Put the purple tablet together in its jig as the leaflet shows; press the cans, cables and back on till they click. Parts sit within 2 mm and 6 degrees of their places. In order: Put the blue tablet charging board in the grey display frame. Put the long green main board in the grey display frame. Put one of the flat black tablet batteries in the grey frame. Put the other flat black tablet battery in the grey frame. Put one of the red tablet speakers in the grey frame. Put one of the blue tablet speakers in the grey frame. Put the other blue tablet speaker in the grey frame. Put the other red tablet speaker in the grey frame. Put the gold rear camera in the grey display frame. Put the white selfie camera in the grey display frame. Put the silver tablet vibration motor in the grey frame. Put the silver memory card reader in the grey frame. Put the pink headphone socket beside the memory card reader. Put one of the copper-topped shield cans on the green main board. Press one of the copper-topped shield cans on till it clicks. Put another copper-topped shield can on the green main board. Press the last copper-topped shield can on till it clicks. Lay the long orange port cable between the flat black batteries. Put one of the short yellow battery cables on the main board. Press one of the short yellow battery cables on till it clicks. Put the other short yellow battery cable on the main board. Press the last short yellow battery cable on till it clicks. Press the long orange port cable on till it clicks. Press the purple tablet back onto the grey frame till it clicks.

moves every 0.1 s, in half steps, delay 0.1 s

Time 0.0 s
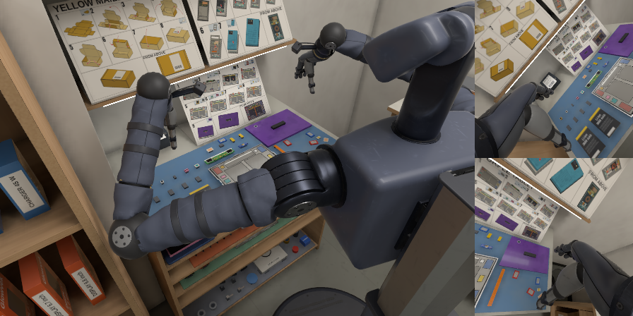C541 R553629501500600500473500596096t515488623i521606624m504606625r487607622l472604602e636609467 L447627430500600500527500404096t515512623i521394624m504394625r487393622l472396602e441628345

hold
Rm500498500
Ri498500500m500481499r500489501l500498501
Ri496500500m500456485r500458494l502476507
Ri495500500m502444462r502436467l506446496
Rm502458456r503448447l507439468
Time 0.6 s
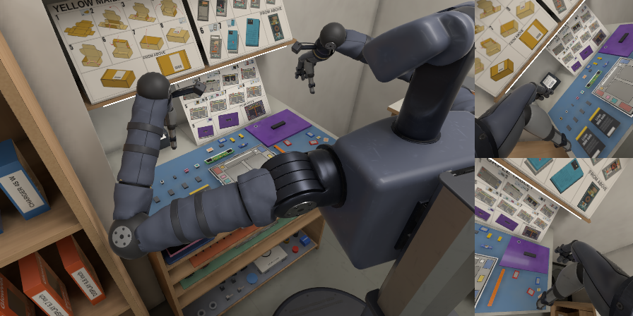C541 R553629501500600500473500596086t515488623i518605624m504573618r487578620l473590608e636609467 L447627430500600500527500404096t515512623i521394624m504394625r487393622l472396602e441628345

Ri498500500m502482468r502476456l504462454
Rl502488463
Rm500499494l500500483
Rt500501500i500499500m500500496r500501495l501500494
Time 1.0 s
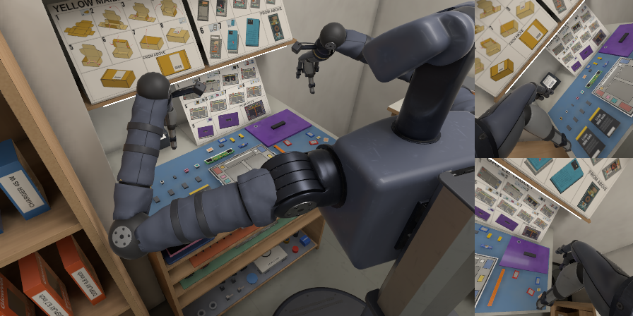C541 R553629501500600500473500596072t515488623i516605624m506544578r490539570l478539562e636609467 L447627430500600500527500404096t515512623i521394624m504394625r487393622l472396602e441628345

Rt500509501i500491501 L514508501502502498500
Rt500513501i500488501 L534522502504506494500
Rt500514499i499485495 L556538502505512490500
Rt500512493i500486489 L573548505507516485500
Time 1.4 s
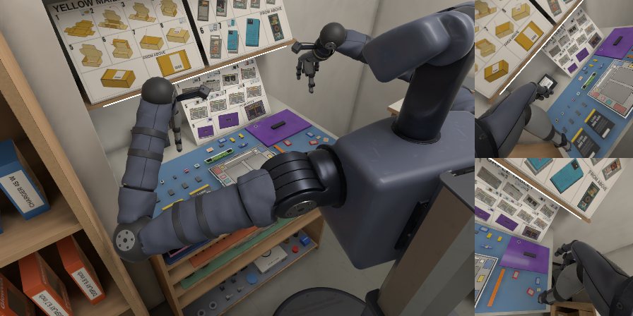C541 R553629501500600500473500596056t515498624i516594625m506544575r490540566l479539559e635609467 L452631430503600502524501403096t515512623i521394624m504394625r487393622l472396602e442632345

Rt500513486i501486483 L581554508509518481500
Rt500511485i501489488 L583554510511520479500
Rt501512489i501490494 L583552514511522479500
Rt502512494i501490498 L585550516511522479500
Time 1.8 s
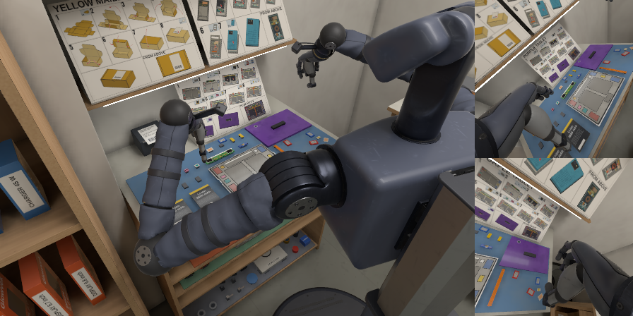C541 R553629501500600500473500596029t516516609i516575608m506544575r490540566l479539559e635609467 L473644433519598508508507401096t515512623i521394624m504394625r487393622l472396602e451650346

Ri501489500 L585548516513522479500
Rt501510499i501495500 L585546514512524477500
Ri500495500 L587544512510524477500
Rt499500500i500499499 L589544510511522479500e556556498
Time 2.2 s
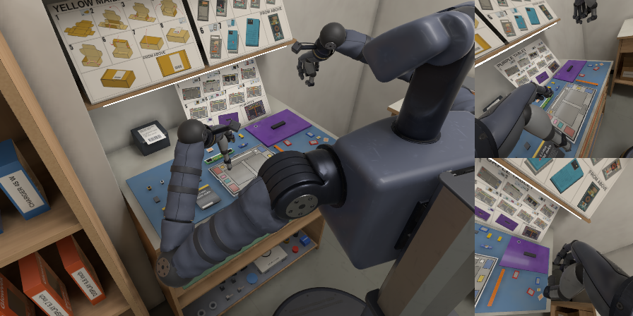C541 R553629501500600500473500596012t517528606i517566608m506544575r490540566l479539559e635609467 L492654437537592511492515401096t515512623i521394624m504394625r487393622l472396602e461662345

Rt500500498i502491496m500500498r500500498l500500499 L589544506511520479500
Rt500499500i500499500m500500499r501500500l500500501 L588544502511520481500
Rt501503501r500500501l500500501 L580538498509516483500
Rt501507499i501496499r500500499l500500499 L566530495507512487500
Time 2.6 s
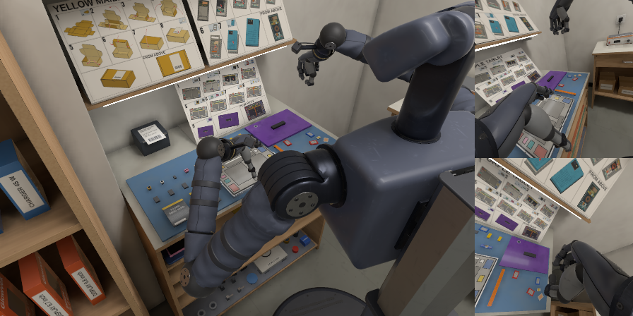C541 R553629501500600500473500596010t517528606i518563607m506544573r490540566l479539560e635609467 L512663438551585512481524405096t515512623i521394624m504394625r487393622l472396602e473672344

Rt501515494i502487493m500500497r500500497l501500497 L542520495505508492500
Rt499500500i500501500m500500501r499500500l501500500
Rt500495502r500500501l500500501 L502502500
Rm500500502r500500502
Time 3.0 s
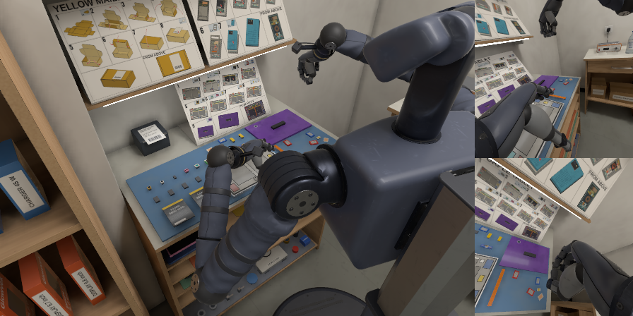C541 R553629501500600500473500596000t517536604i519557605m506544573r490540565l479539558e635609467 L517666437555583512478528406096t515512623i521394624m504394625r487393622l472396602e477674342

Rm500500501
hold
R496502496498500504500
R487504493495500510500
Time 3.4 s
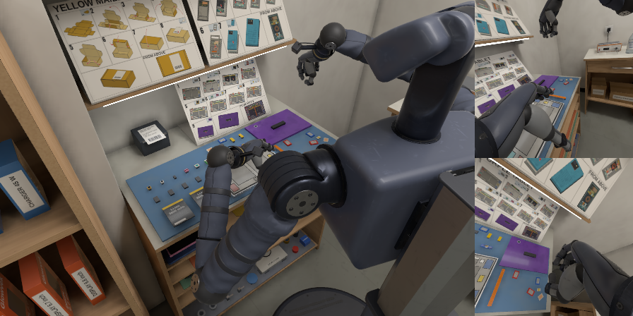C541 R553629501500600500473500596008t518530606i518563607m506544574r490540566l478539559e635609467 L517666437555583512478527406096t515512623i521394624m504394625r487393622l472396602e477674342

R481508489493502517500
R475510484489502521500e506514498
R466512478484504527500e508514497 Le502502504
R460510473480506535500e508522497
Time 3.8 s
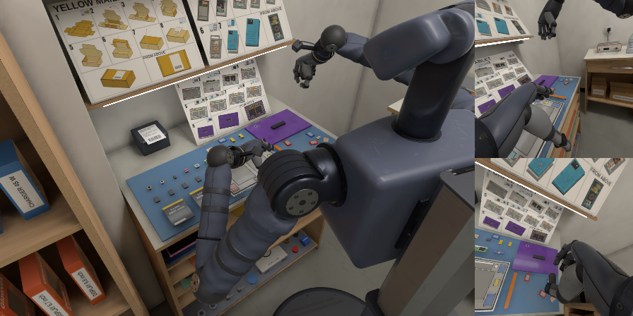C541 R546631497483598491474504597009t518530606i518563607m506544574r490540566l478539559e636612467 L517666437554583512478527406096t515512623i521394624m504394625r487393622l472396602e477674342

R456510467475506540500e512532495
R451502463471508546500e510528495
R449498457463510551500e512534493
R451490451456512553500e513540491
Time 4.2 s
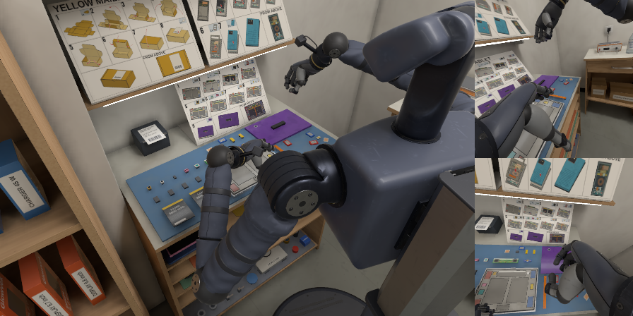C541 R534632488451583472477518596009t518530606i518563607m506544574r490540566l478539559e638619466 L517666437555583512478527406096t515512623i521394624m504394625r487393622l472396602e477675342

R453478451450514558500e515542489
R457470453442516560500e517544487
R463456454434518563500e517546485
R473446458426518563500e519548483
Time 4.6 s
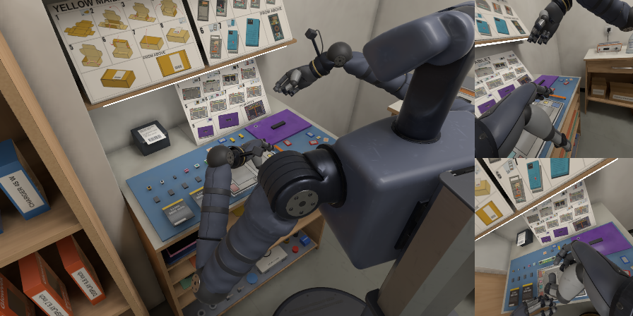C541 R523623477419536454473547584009t518530606i518563607m506544574r490540566l478539559e642628463 L517666437555583512478527406096t515512623i521394624m504394625r487393622l472396602e477675342

R488438467416516564500e521550479
R501432480408516564500e522552474
R516428493402514565500e522552472
R530426506396510565500e524552470
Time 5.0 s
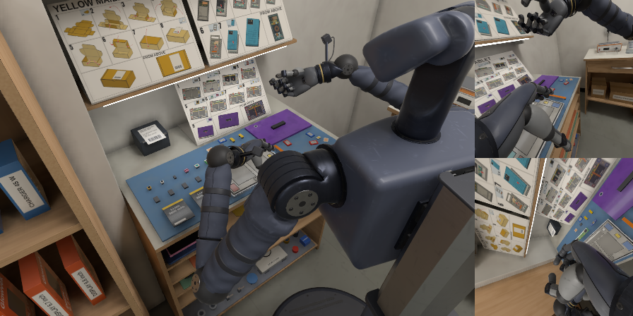C541 R522608472412473461455573551009t518530606i518563607m506544574r490540566l478539559e645636460 L517666437555583512478527406096t515512623i521394624m504394625r487393622l472396602e477674342

R546430521390506566500e522552466
R560436532386502568500e519552463
R573446543383496572500e517554461
R584460554379490579500e513554457
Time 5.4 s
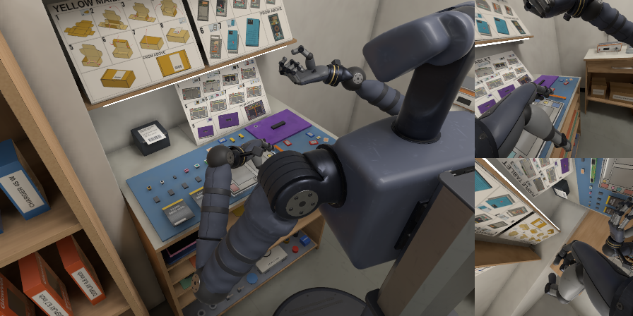C541 R537590481445420523416553484009t518530606i518563607m506544574r490540566l478539559e651649451 L517666437555583512478527406096t515512623i521394624m504394625r487393622l472396602e477675342

R595480566377486583500e509554453
R603502573382488586500e509554451
R612522577390492586500e509550451
R620544580399500583500e515540453
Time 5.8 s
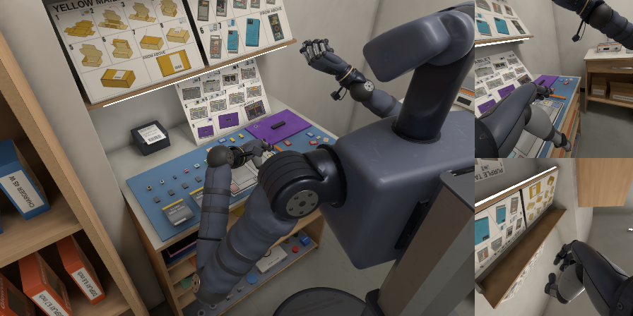C541 R557589497481442580410478463009t518530606i518563607m506544575r490540566l478539559e654657444 L517666437555583512478527406096t515512623i521394624m504394625r487393622l472396602e477674342

R625562576409510576500e521530456
R627576565419516570500e525524460
R622588550424522563500e527518462
R617598534426526559500e528512464
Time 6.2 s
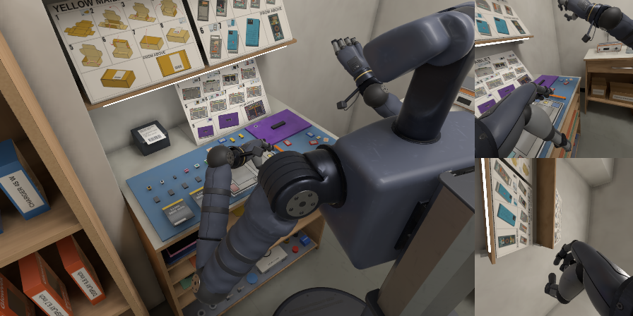C541 R585606514504503600439421505009t518530606i518563607m506544575r490540566l478539559e660663434 L517666437555583512478527406096t515512623i521394624m504394625r487393622l472396602e477675342

R607604517429528553500e528508466
R596606499433528549500e528506468
R587606484437528544500e526504470
R578600471440530538500e526502472
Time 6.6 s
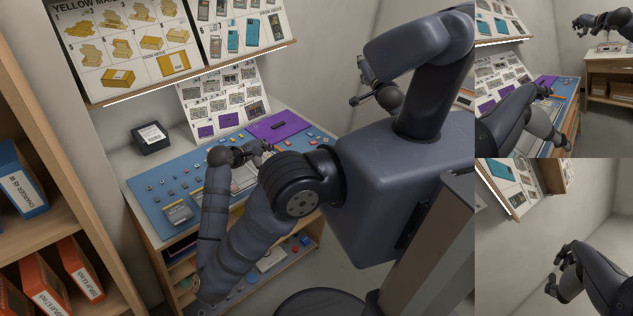C541 R611634515510561579483423562009t518530606i518563607m506544575r490540566l478539559e669665425 L517666437555583512478527406096t515512623i521394624m504394625r487393622l472396602e477675342

R567594459444530532500e522500476
R559584450448528528500e520498477
R552574444449528524500e523496480
R546564441453526519500e519494483
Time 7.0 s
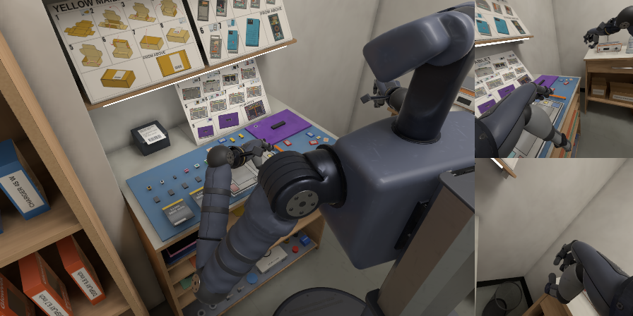C541 R623652505507586551511449585009t518530606i518563607m506544575r490540566l478539559e673665420 L517666437555583512478527406096t515512623i521394624m504394625r487393622l472396602e477675342

R540556441459524517500e517496483
R534546442463522513500e515496485
R530538444466518508500e511496487
R525530450470516506500e511496489
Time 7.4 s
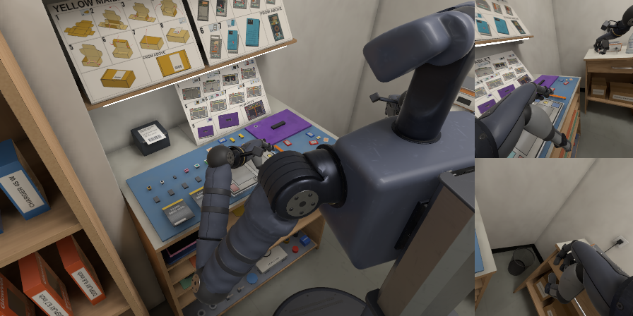C541 R632666490502598519532481593009t518530606i518563607m506544575r490540566l478539559e678664414 L517666437555583512478527406096t515512623i521394624m504394625r487393622l472396602e477675342

R521524456474514504500e510496493
R517516463480512503500e508496495
R512512471484508503500e508496495
R509508479488506501500
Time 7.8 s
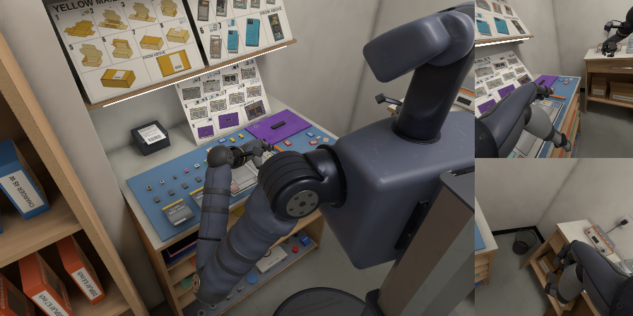C541 R636670481500600503541497591009t518530606i518563607m506544575r490540566l478539559e680664412 L517666437555583512478527406096t515512623i521394624m504394625r487393622l472396602e477675342

R507504487
R502502494496502500500
R500500498
hold
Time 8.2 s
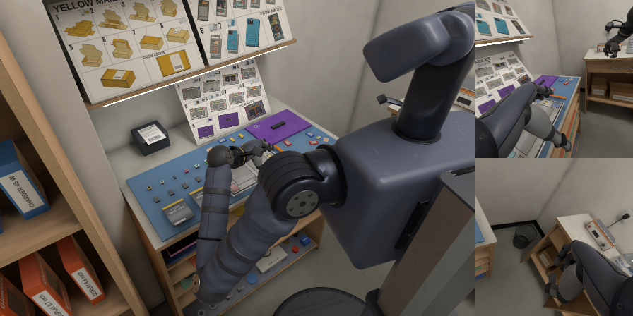C541 R637671478500600500543500590009t518530606i518563607m506544574r490540566l478539559e680664412 L517666437555583512478527406096t515512623i521394624m504394625r487393622l472396602e477675342

hold
B500500501
B500500506
B500500515
B500500525
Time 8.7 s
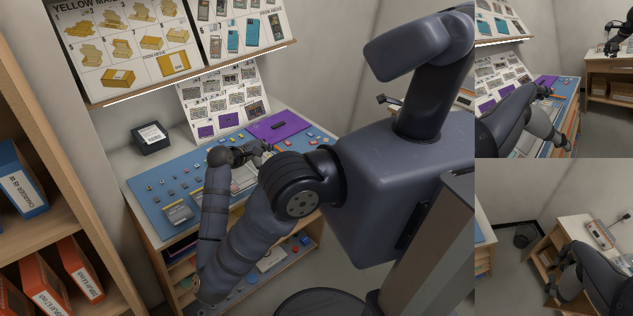C541 R635671479500600500542500591009t518530606i518563607m506544575r490540566l478539559e679664414 L517666437554583512479527406096t515512623i521394624m504394625r487393622l472396602e477675340

R498500500 B500500534
L498500498 B500500542
R498500500 B500500549
B500500556
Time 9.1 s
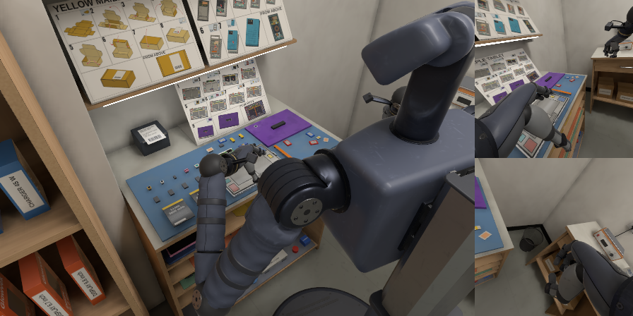C541 R623671484500600500533500594009t518530606i518563607m506544575r490540566l478539559e673664423 L509666430553583517488527405096t515512623i521394624m504394625r487393622l472396602e479675332

B500500563
R498498500 B500500569
L498500498 B500500573
B500500576
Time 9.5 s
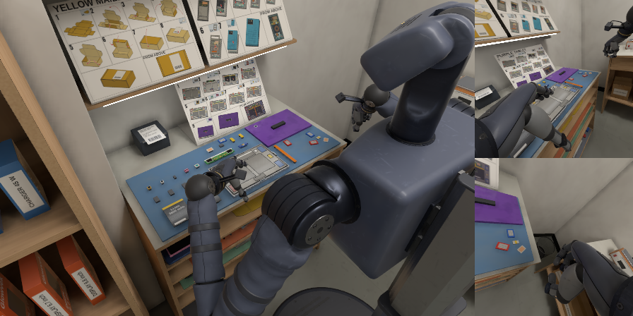C541 R594670491500600500512500599009t518530606i518563607m506544575r490540566l478539559e653664444 L494666413548583528509527404096t515512623i521394624m504394625r487393622l472396602e487674308

B500500579
R500500500502498500500 B500500580
B500500581
R500500498500500500500 B500500580
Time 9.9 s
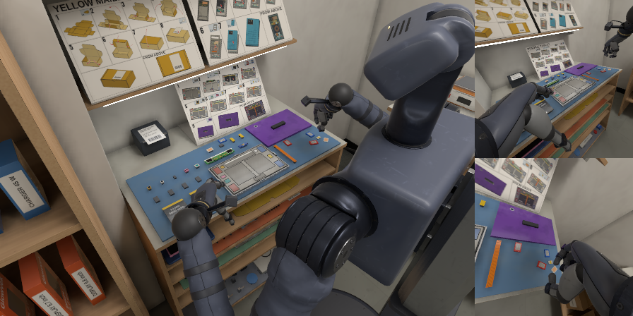C541 R564671491500600500491500600009t518530606i518563607m506544575r490540566l478539559e635664456 L483666394541583538529527408096t515512623i521394624m504394625r487393622l472396602e497674292

B500500578
R500500500 B500500575
B500500571
B500500566
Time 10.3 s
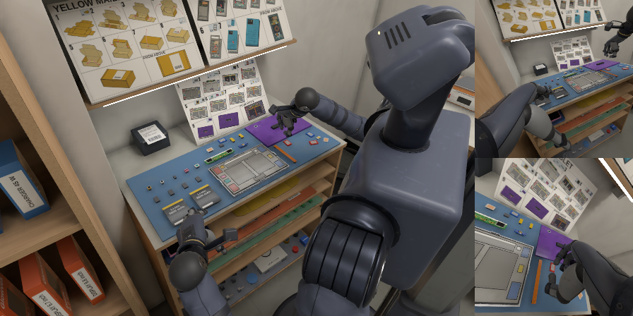C541 R532671483500600500467500594009t518530606i518563607m506544575r490540566l478539559e609664466 L476666370531583547550527418096t515512623i521394624m504394625r487393622l472396602e514674274

R502500500 B500500560
B500500554
L500500502 B500500546
B500500538
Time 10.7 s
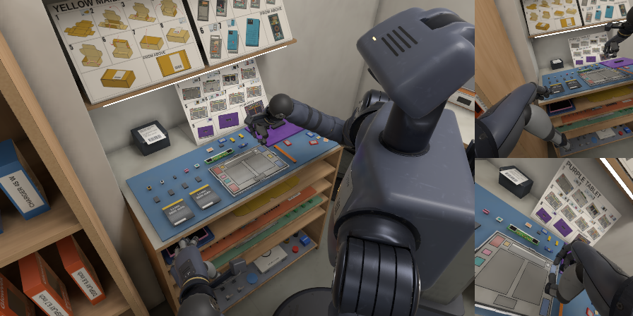C541 R508671472500600500450500587009t518530606i518563607m506544575r490540566l478539559e588664470 L475666350522583552565527429096t515512623i521394624m504394625r487393622l472396602e530674263

R502500502 B500500529
B500500520
L500498502 B500500511
R502500502
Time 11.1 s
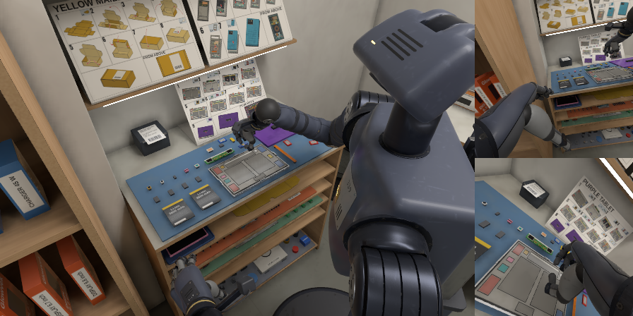C541 R497671465500600500442500581009t518530606i518563607m506544575r490540566l478539559e576664470 L475666340516583553571527435096t515512623i521394624m504394625r487393622l472396602e539674259

hold
hold
hold
R502508524
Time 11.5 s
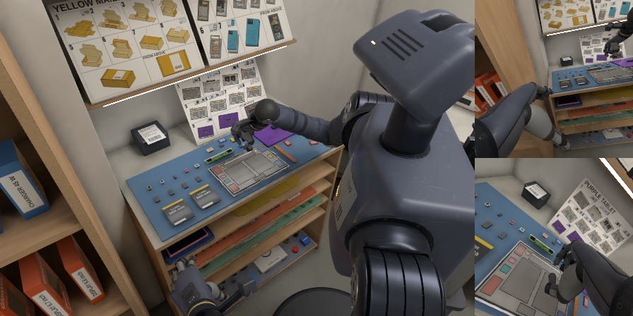C541 R497671465500600500441500581009t518530606i518563607m506544575r490540566l478539559e576663470 L475666340516583553571527436096t515512623i521394624m504394625r487393622l472396602e539675259

R503516550
R505522568
R505528576500502500500
R505534578
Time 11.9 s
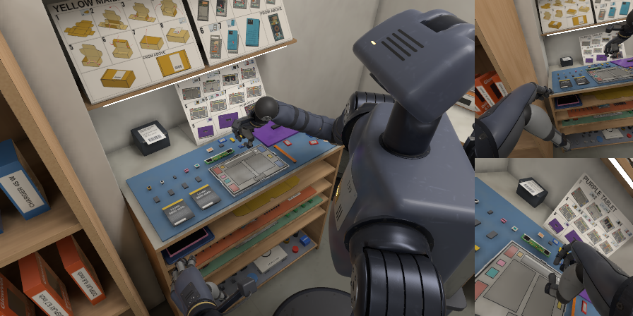C541 R498674474500600500442500581009t518530606i518563607m506544575r490540566l478539559e582662471 L475665340516583553571527436096t515512623i521394624m504394625r487393622l472396602e539675259

R505538578500502500500
R505544578
R505548576
R504544564
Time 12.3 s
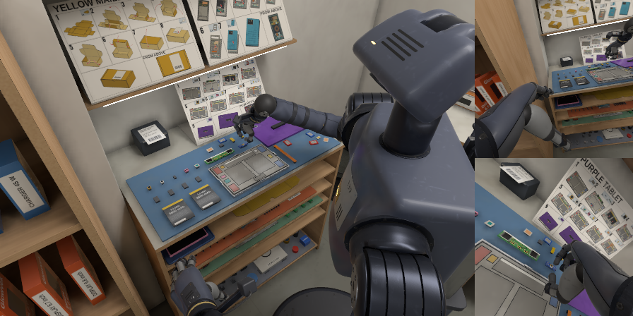C541 R499682491501600499443501582009t518530606i518563607m506544575r490540566l478539559e589660472 L475665340516583553571527436096t515512623i521394624m504394625r487393622l472396602e539675259

R503534548
R502522530
R501512516
R500506506500502500500
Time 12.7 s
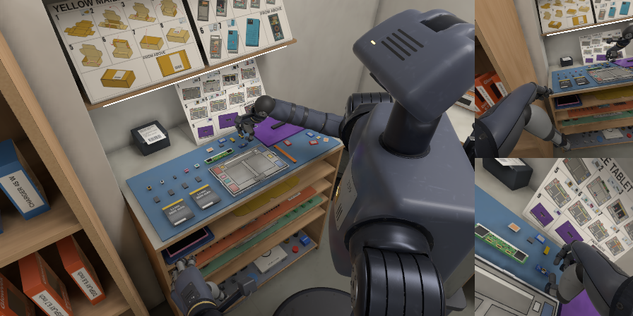C541 R499690503501600499443501582009t518530606i518563607m506544575r490540566l478539559e591660471 L475666340516583553571527436096t515512623i521394624m504394625r487393622l472396602e539675259

hold
hold
hold
hold
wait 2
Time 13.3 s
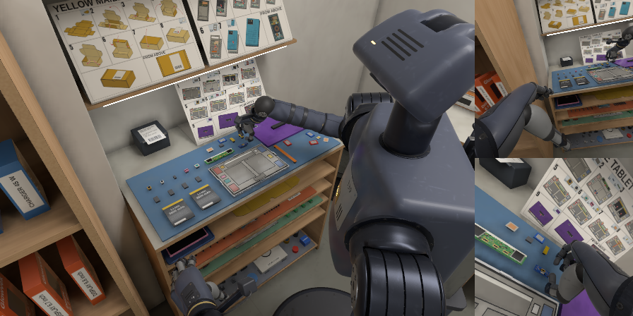C541 R499691503501600499443501582009t518530606i518563607m506544575r490540566l478539559e591660471 L475666340516583553571527436096t515512623i521394624m504394625r487393622l472396602e539674259

R494522494500498500500
R487542489e497510492
R491536493
R498522498
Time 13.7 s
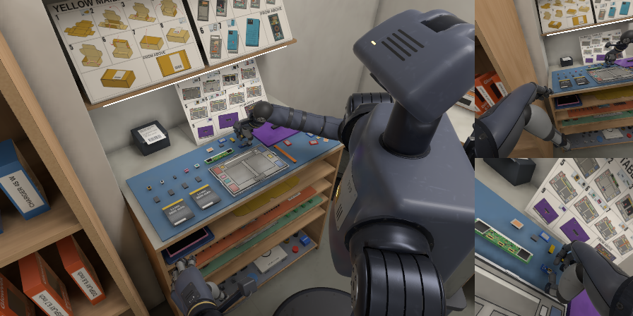C541 R498696502501600499442501582009t518530606i518563607m506544575r490540566l478539559e591662470 L475666340516583553571527436096t515512623i521394624m504394625r487393622l472396602e539675259

R500512500
R500506500
hold
hold
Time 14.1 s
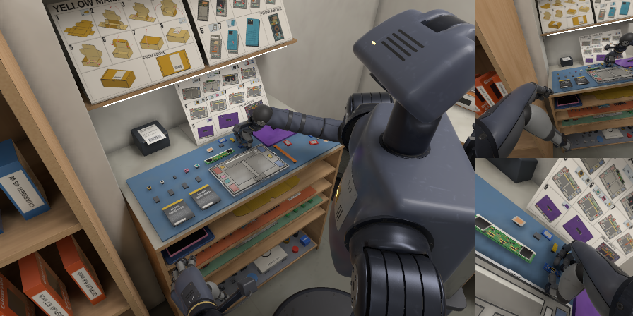C541 R497699502501600499443501582009t518530606i518563607m506544575r490540566l478539559e591662469 L475665340516583553571527436096t515512623i521394624m504394625r487393622l472396602e538675259

Rt500504500i500496501
Rt500505500
Ri500495500
Ri501494500
Rt500502500
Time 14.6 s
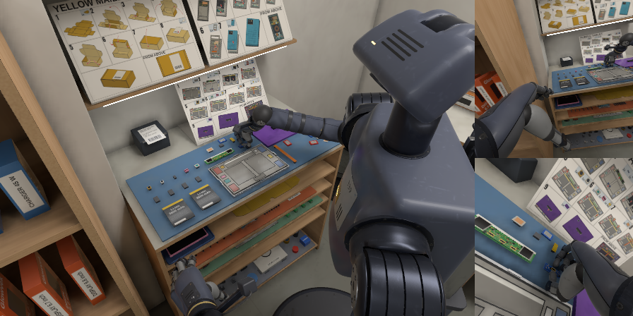C541 R497699502501600499443501582002t518534606i518559608m506543574r490540566l478539559e591662469 L475665340516583553571527436096t515512623i521394624m504394625r487393622l472396602e538675259

Ri501495500
Rt500500498i500498498m500500499
Rt500502497i500497497m500500497r500500498l500501498
Rr500500497l501500497
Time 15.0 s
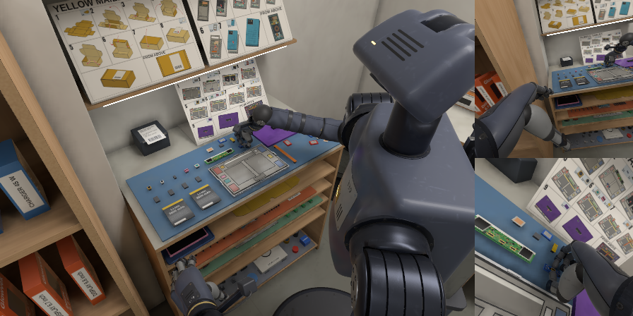C541 R497698502501600499443501582001t518534607i519556609m506544574r490540566l478539559e591662469 L475665340516583553571527436096t515512623i521394624m504394625r487393622l472396602e538675259

Rt501506498i501495498m500500497l501501497
Rm500500497r500500497l501501498
Rt500505498m500500497r500500497l501500498
Rm500500497l500500498
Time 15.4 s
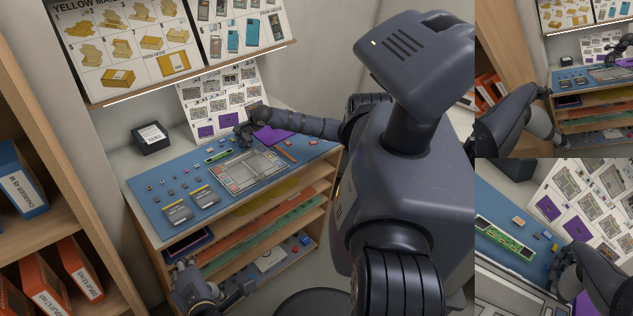C541 R497699502501600499443501582001t518534606i519556608m506544570r490540562l479540556e591662469 L475665340516583553571527436096t515512623i521394624m504394625r487393622l472396602e538675259

R500498500m500500497r500500497l500500498
R500492500
R500486500m500500497r500501497l500501498
R500482500
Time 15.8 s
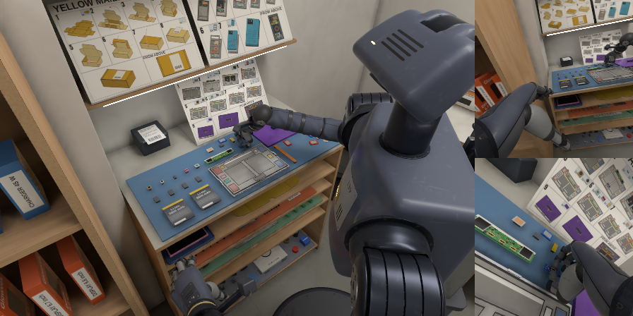C541 R498698502501600499443501582000t518534606i519556608m506544567r490540559l479540554e591662470 L475666340516583553571527436096t515512623i521394624m504394625r487393622l472396602e538675259

R502480496m500500497l500501498
R508478473m500501498r499501498
R515478449500502500500
R519480431498502502500
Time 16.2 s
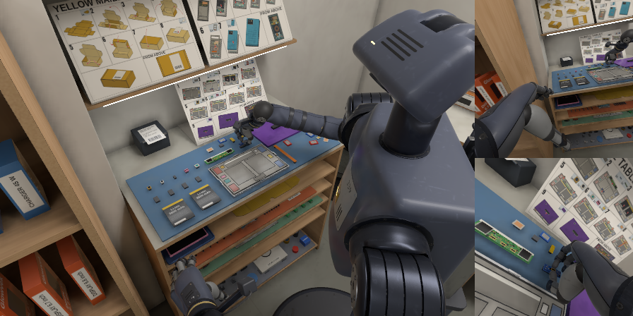C541 R498694499501600499442501582001t518534606i519556608m506544564r490541557l478541552e591662470 L475666340516583553571527436096t515512623i521394624m504394625r487393622l472396602e538675259

R523484422498502502500t501506497r500502499l500501499
R523492420
R523496420500504500500
R523502420498504500500
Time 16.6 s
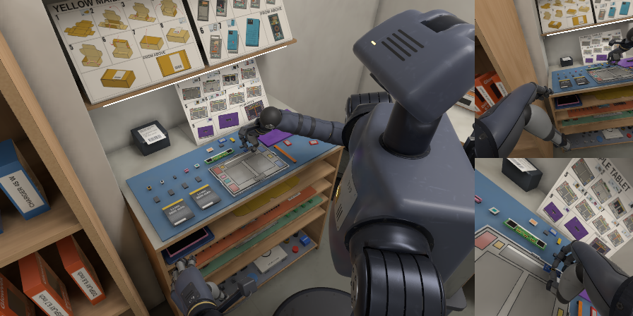C541 R503690483499600499444500583001t518534606i519556608m506545563r490543556l478542551e595665465 L475665340516583553571527436096t515512623i521394624m504394625r487393622l472396602e538675259

R521506420498502500500e512514475
R521510420498502500500e512514475
R523512422498502500500e512518471
R519512433498502500500e510518471
